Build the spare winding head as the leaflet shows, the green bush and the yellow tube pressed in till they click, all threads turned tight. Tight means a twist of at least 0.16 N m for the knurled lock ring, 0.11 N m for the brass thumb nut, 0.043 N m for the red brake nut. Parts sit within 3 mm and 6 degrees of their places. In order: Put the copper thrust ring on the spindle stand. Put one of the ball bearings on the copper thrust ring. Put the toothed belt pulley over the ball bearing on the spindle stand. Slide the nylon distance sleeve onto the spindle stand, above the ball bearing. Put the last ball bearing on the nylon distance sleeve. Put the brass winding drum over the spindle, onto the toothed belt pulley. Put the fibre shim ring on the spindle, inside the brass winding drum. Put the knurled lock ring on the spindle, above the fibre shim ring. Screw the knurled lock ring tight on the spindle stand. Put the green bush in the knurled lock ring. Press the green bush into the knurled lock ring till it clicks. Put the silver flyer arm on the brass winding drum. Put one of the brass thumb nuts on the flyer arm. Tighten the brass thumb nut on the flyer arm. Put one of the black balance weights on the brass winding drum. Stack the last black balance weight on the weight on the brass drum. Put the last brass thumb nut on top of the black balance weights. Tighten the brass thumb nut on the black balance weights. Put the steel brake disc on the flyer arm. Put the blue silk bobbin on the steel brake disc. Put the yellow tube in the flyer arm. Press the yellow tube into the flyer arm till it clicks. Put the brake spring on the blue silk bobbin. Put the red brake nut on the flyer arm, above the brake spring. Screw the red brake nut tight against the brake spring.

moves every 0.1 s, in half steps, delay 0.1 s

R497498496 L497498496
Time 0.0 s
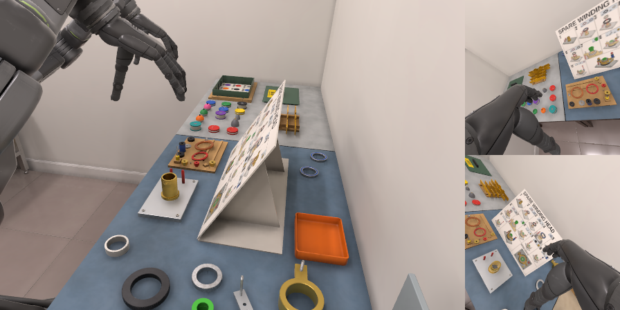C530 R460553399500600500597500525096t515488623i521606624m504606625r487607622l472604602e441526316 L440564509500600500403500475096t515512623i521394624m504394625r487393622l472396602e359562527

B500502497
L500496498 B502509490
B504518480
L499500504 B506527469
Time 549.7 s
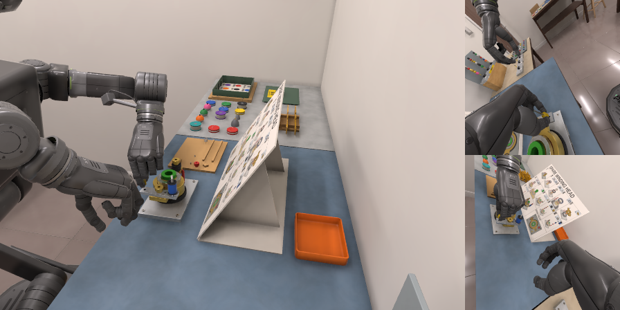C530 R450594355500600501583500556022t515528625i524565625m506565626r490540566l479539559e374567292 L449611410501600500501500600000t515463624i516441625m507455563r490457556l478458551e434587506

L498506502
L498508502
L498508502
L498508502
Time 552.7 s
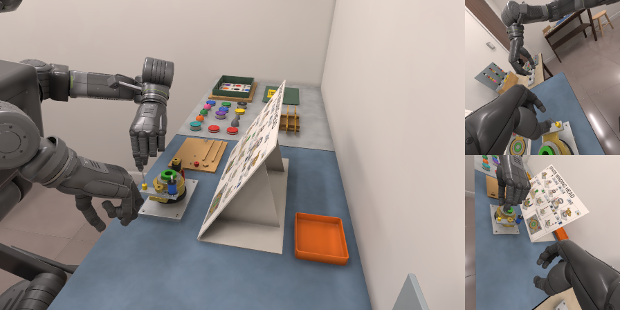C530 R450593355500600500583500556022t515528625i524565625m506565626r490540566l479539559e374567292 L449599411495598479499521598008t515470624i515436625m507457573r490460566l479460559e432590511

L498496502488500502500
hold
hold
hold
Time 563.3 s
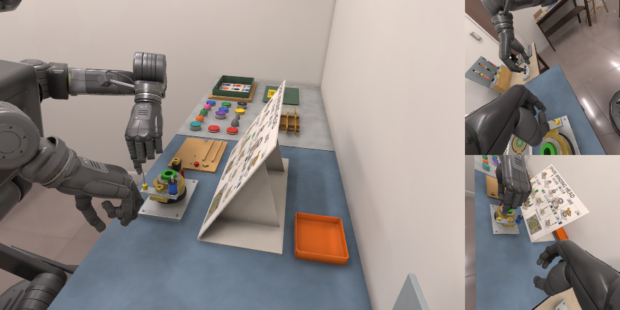C530 R450594355500600501583500556022t515528625i524565625m506565626r490540566l479539559e374567292 L449599410501600497500503600010t519465610i515425629m506456574r490460566l478461560e435582505

Ll501500499
Lt499518498
hold
hold
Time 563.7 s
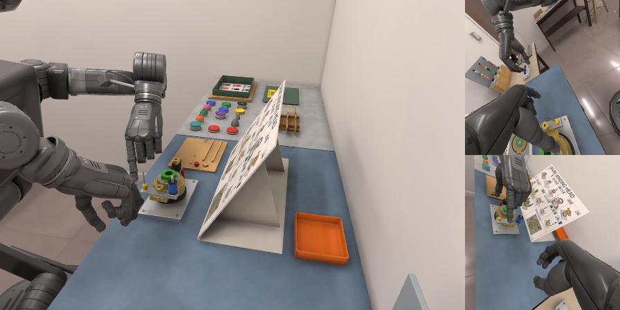C530 R450594355500600501583500556022t515528625i524565625m506565626r490540566l479539559e374567292 L449599410501600497500503600070t515510624i515395624m506456574r490460566l479461559e435582505

Lt500497501i500504501
Lt500489501i500513502
Lt500485501i500517502
Lt500488500i500514500
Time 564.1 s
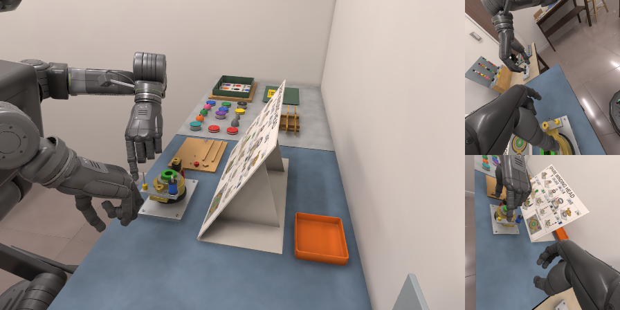C530 R450594355500600501583500556022t515528625i524565625m506565626r490540566l479539559e374567292 L449599410501600497500503600059t515504625i515404625m506456574r490460566l479461559e435582505

Lt500490500i500511500
Lt500488500i500511500
Lt500487500i500512500
Lt500489500i500512500
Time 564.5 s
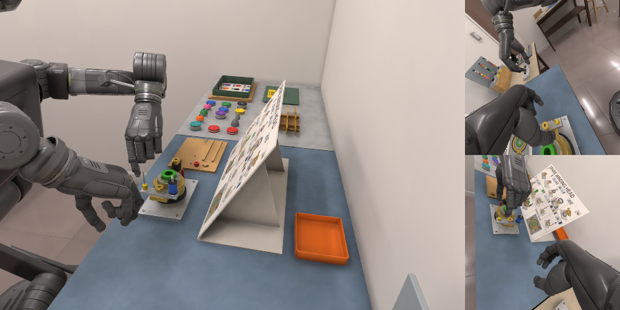C530 R450594355500600500583500556022t515528625i524565625m506565626r490540566l479539559e374567292 L449599410501600497500503600035t515488625i515420626m506456574r490460566l479461559e435582505

Lt500491500i500505500
Lt500496500i500502500
Lt500498499i500506499m500500499r500500499
Lt500499500i500503500m500501500r500499500
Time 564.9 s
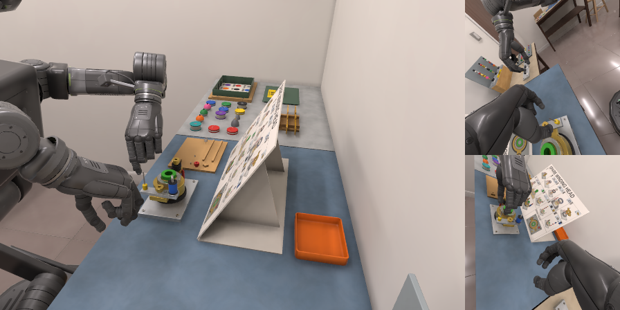C530 R450594355500600500583500556022t515528625i524565625m506565626r490540566l479539559e374567292 L449599410501600497500503600021t515479625i515428626m506456574r490460566l479461559e435582505

Lt500498500i500502500
Lt500501500m500500501
Lt500499500i500502500
Lt500494499i500506499m500499499r500500499l500499499
Lt500497500i500503500m500499500r500501500l500500501
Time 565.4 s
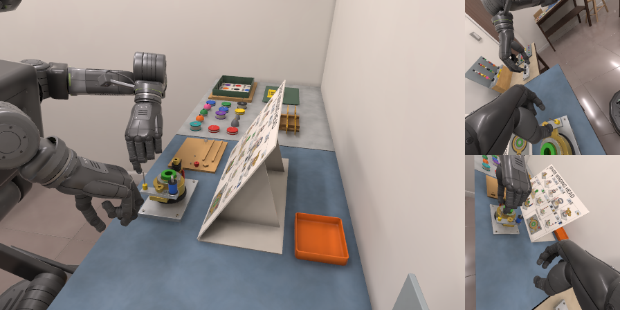C530 R450594355500600500583500556022t515528625i524565625m506565626r490540566l479539559e374567292 L449599410501600497500503600018t515477624i516432625m506457574r490459566l479461559e435582505

Lt500493500i500504500l500500501
Lt500497500i500503500m500500501
Lt500496500i500504500
Lt500496500i500503500
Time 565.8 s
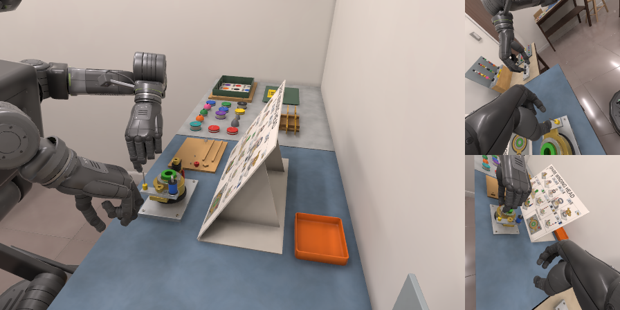C530 R450594355500600500583500556022t515528625i524565625m506565626r490540566l479539559e374567292 L449599410501600497500503600009t516471624i516437625m506456574r490460566l479461560e435582505

hold
Lt500499500i500502500
Lt500495499i501506499m500500498r500499498l500500499
Lt500501500i499500500m500500499r500499500
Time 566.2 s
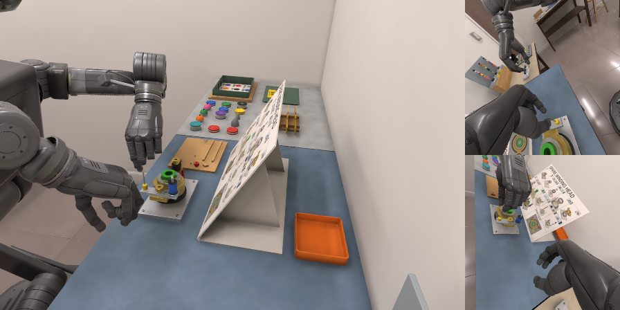C530 R450594355500600500583500556022t515528625i524565625m506565626r490540566l479539559e374567292 L449599410501600497500503600004t516468624i516440625m506456575r490460566l479461560e435582505

Lt499500500i499498500
Lm500500501r500500501
Ll501500501
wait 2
L498504502
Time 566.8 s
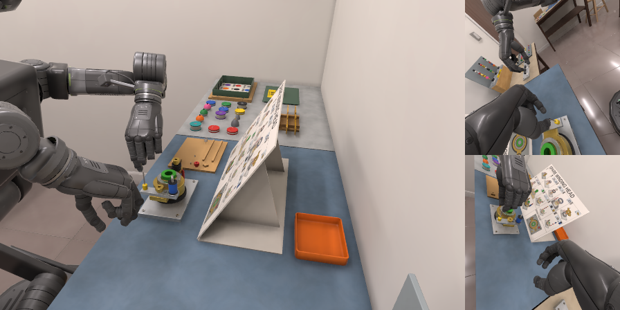C530 R450594355500600501583500556022t515528625i524565625m506565626r490540566l479539559e374567292 L449599410501600497500503600004t515467624i516440625m506456574r490459566l479461560e435582505

L500510502
L500518502
L498522502
L498526502
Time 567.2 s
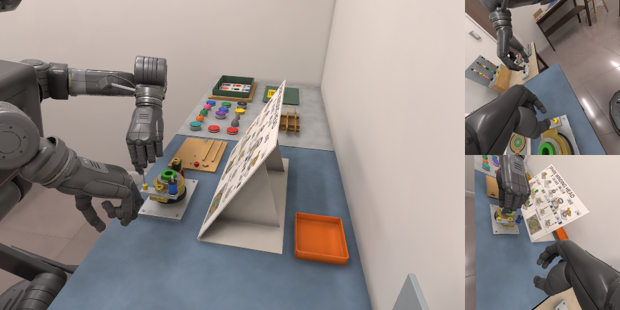C530 R450594355500600501583500556022t515528625i524565625m506565626r490540566l479539559e374567292 L449602410501600497500503600004t515467624i516440625m506456574r490459566l479461560e434583505

L498526502
L498524502
L498520502
L498516502e498502502
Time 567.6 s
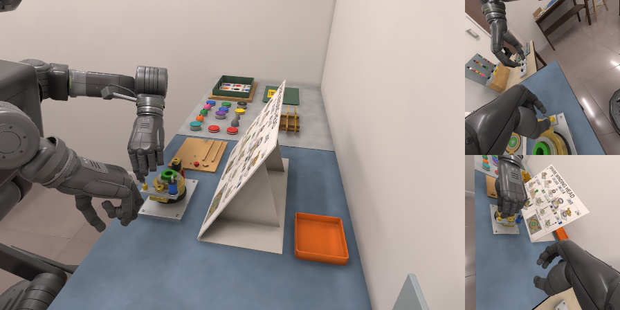C530 R450594355500600500583500556022t515528625i524565625m506565626r490540566l479539559e374567292 L449607410501600497500503600004t515467624i516440625m506456574r490459566l479461560e434587506

L498510502
L496504503
hold
L498498500
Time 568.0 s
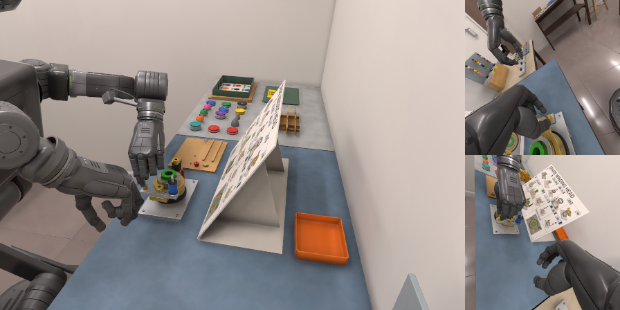C530 R450594355500600500583500556022t515528625i524565625m506565626r490540566l479539559e374567292 L449610410501600497500503600004t515467624i516440625m506456574r490459566l479461560e433588507

Lt500498500i500502500
Lt500496500i500504500
hold
Lt500496500i500504500
Lt500497500i500504500
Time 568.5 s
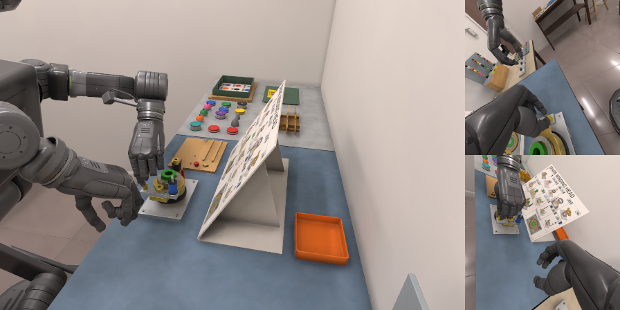C530 R450594355500600501583500556022t515528625i523565625m506565626r490540566l479539559e374567292 L449610410501600497500503600000t515464624i516443625m506456574r490459566l479461560e433588507

Lt500497500i500504500
Lt500496500i501505500
Lt501494498i501507497l500500499
Lt502480491i504521490m500500497r500500497l500500498
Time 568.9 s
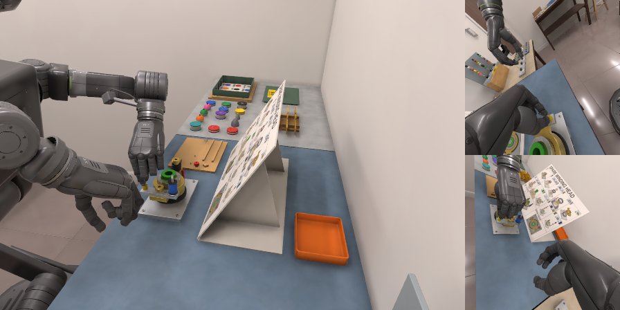C530 R450594355500600501583500556022t515528625i524565625m506565626r490540566l479539559e374567292 L449610410501600497500503600000t515461624i516446626m506456574r490459566l479461560e433588507

Lt504469483i506530481l500500497
Lt504469483i506529482m500500497r500500497
Lt505477489i504522488m500500497r500500497l501499497
Lt507480490i503519489m500500497r500500497
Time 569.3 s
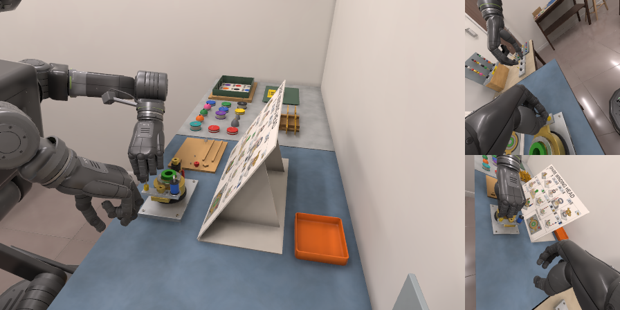C530 R450594355500600500583500556022t515528625i524565625m506565626r490540566l479539559e374567292 L449610410501600497500503600000t511455621i518453623m506456571r490460563l479461557e433588507

Lt509482491i503511492m500500497r500500497l501499498
Lt509479488i503515489m500500497r500500497l500500498
Lt510476485i504517487m500500497l500500498
Lt509480488i503513490m500500499
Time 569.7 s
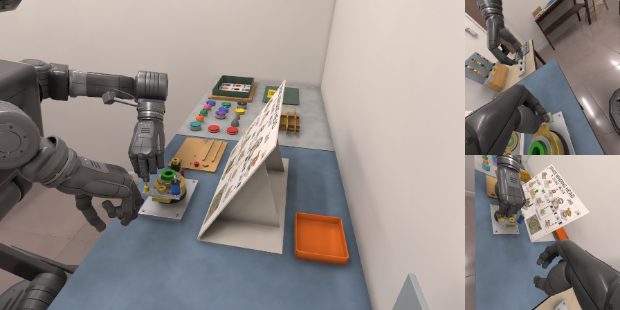C530 R450594355500600500583500556022t515528625i524565625m506565626r490540566l479539559e374567292 L449610410501600497500503600000t509450619i520464618m506456568r491460560l479460554e433588507

Lt507496498i499496501m500500502r500500502l500500502
Lt505517505i497476507m500501504r500501504l500501503
Lt504523506i496470508m500500503
Li497472508m500500506l500500502
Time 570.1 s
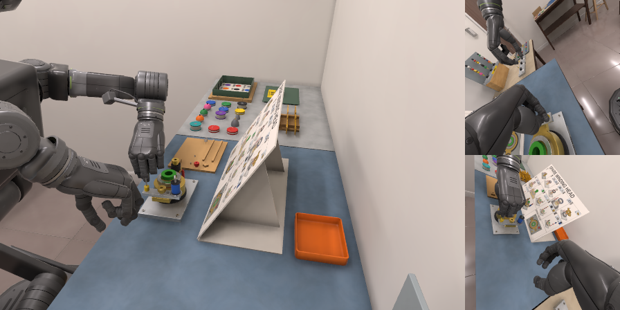C530 R450594355500600500583500556022t515528625i524565625m506565626r490540566l479539559e374567292 L449610410501600497500503600000t509451619i519461617m506456569r491460561l479460555e433588507

Lm500500502r499500502l500500502
Lm500500502
Lm500500502r500500502l500500502
Lt501501500m500500502
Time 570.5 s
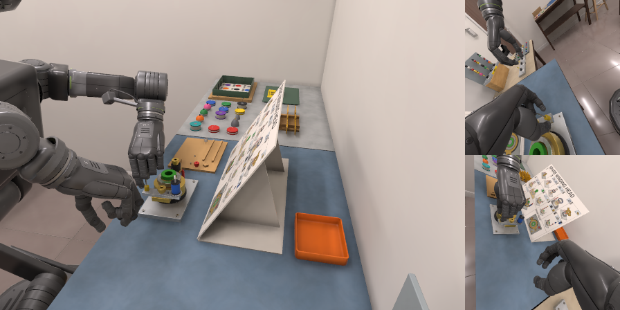C530 R450594355500600501583500556022t515528625i524565625m506565626r490540566l479539559e374567292 L449610410501600497500503600012t513472625i516434625m506456572r490461564l479461557e433588507

Lr500499502l500500502
hold
Li499500500
Lt501500500
hold
L498492502
L498484502
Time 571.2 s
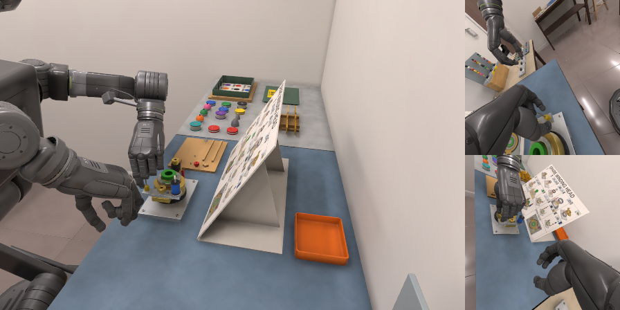C530 R450594355500600500583500556022t515528625i524565625m506565626r490540566l479539559e374567292 L449610410501600497500503600013t515473625i516433625m506456574r490460566l478461560e433588507

L498472502496500501500
L500466502492500501500
L503462504483500505500
L505460505475500507500
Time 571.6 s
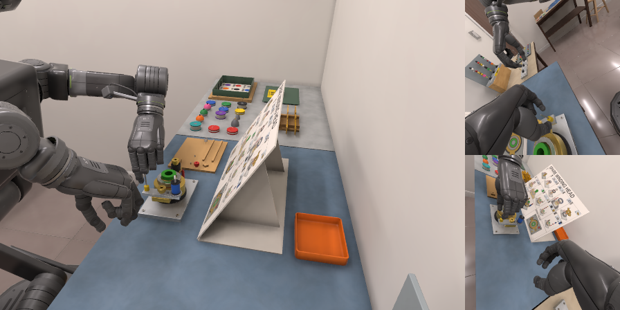C530 R450594355500600501583500556022t515528625i524565625m506565626r490540566l479539559e374567292 L449605410500600494500506600013t515473625i516433625m506456574r490460566l478461560e434586507

L507468505473500507500
L507478503475500507500
L502488502479500506500
L503492504485500505500
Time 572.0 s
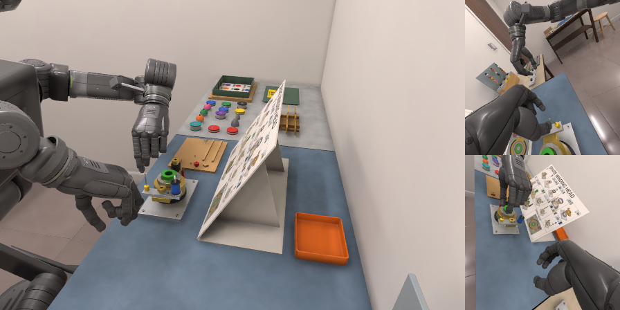C530 R450594355500600500583500556022t515528625i524565625m506565626r490540566l479539559e374567292 L451599410495597477499523597013t515473625i516433625m506456574r490460566l478461560e432591510

hold
L498498502496500501500
hold
hold
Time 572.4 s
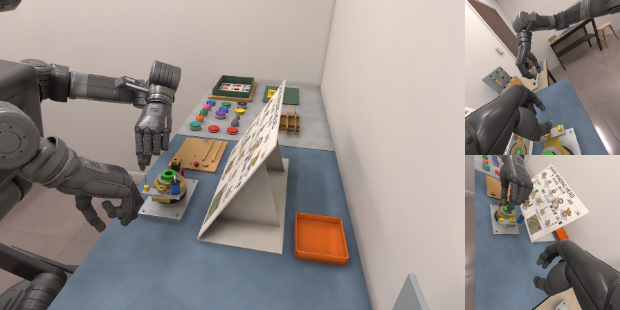C530 R450594355500600501583500556022t515528625i524565625m506565626r490540566l479539559e374567292 L451598410493595470499530595013t515473625i516433625m506456574r490460566l478461560e431594511

hold
Lt504498500i499496501m500500501
Lt528486497i499479501m499498517r500501505l501500501
Lt546467485i501452492m497473544r498491534l500500516
Lt544450469i506438477m496421543r494449553l492478540
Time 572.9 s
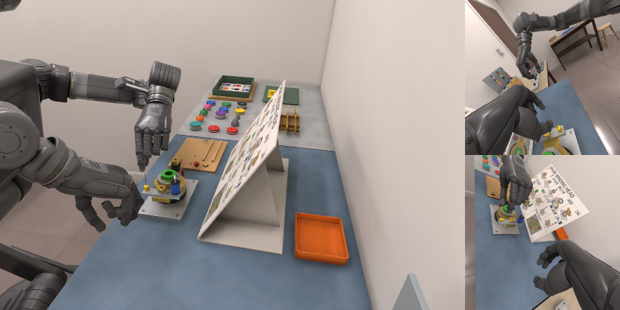C530 R450594355500600501583500556022t515528625i524565625m506565626r490540566l479539559e374567292 L451598410493595470499530595013t525469625i515425627m506457580r490460567l479461560e430594511

Lt519444458i510452475m498402512r492405529l482436535
Lt494455464i509474481m501422480r495414499l479424509
Lt487474479i506489490r499453482l488445487
Lt491491494i502499500m501490491r501488491l497479488
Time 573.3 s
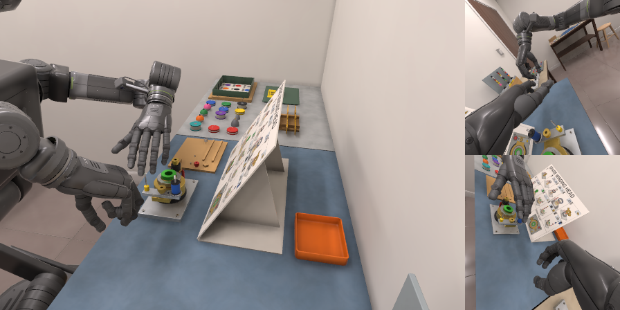C530 R450594355500600501583500556022t515528625i524565625m506565626r490540566l479539559e374567292 L451598409493595470499530595032t567407582i524362602m503358613r482374613l462403602e430594511

Lt498506505i495522518m500521514r501506504l500496497
Lt495521512i491555530m500569521r502543516l502518510
Lt485534512i492579521m501598488r505585497l511559509
Lt473542502i497568506m502577458r506582460l518575479
